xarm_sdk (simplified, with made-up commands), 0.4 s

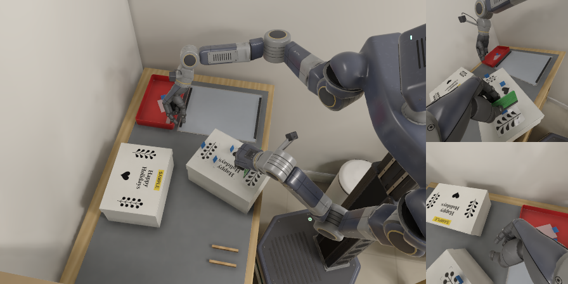R 542 -402 168, -16 65 -74, 82 -32 -46, 8, tips 15 31 125, 15 63 126, 7 43 74, -10 40 66, -22 40 59. L 334 -161 207, -20 -17 -96, -62 78 -1, 1, tips 15 -38 124, 21 -54 124, 4 -54 125, -12 -53 120, -27 -53 109. Base. Camera 587 379 1209, -12 -53 -84, -98 21 1
right.set_servo_cartesian([542.2, -402.0, 168.5, -148.0, -29.0, 51.7])
right.set_gripper_position(66)
right.move_thumb(15.1, 30.9, 124.8)
right.move_index(15.4, 63.3, 125.8)
right.move_middle(6.6, 43.5, 74.2)
right.move_ring(-10.1, 40.0, 65.9)
right.move_little(-21.7, 39.5, 59.3)
left.set_servo_cartesian([334.2, -161.5, 207.1, -179.3, -15.5, -141.8])
left.set_gripper_position(6)
left.move_thumb(15.1, -38.4, 124.0)
left.move_index(20.6, -53.8, 124.5)
left.move_middle(4.2, -54.2, 124.8)
left.move_ring(-11.8, -52.6, 120.1)
left.move_little(-27.4, -53.3, 108.6)
base.move(0.0, 0.0, 0.0)

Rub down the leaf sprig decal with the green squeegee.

right.set_servo_cartesian([542.1, -402.6, 168.2, -148.0, -29.0, 51.7])
right.set_gripper_position(73)
right.move_thumb(15.1, 30.7, 124.8)
right.move_index(15.3, 63.5, 125.8)
right.move_middle(6.6, 43.3, 74.2)
right.move_ring(-10.2, 40.2, 65.5)
right.move_little(-20.9, 39.7, 58.6)
left.set_servo_cartesian([334.8, -160.9, 196.2, -180.4, -15.2, -141.3])
left.set_gripper_position(0)
left.move_thumb(16.1, -52.8, 118.4)
left.move_index(20.1, -43.7, 120.0)
left.move_middle(4.5, -51.5, 123.7)
left.move_ring(-11.8, -50.6, 119.7)
left.move_little(-26.9, -52.8, 108.6)
base.move(-0.1, -0.2, 0.0)
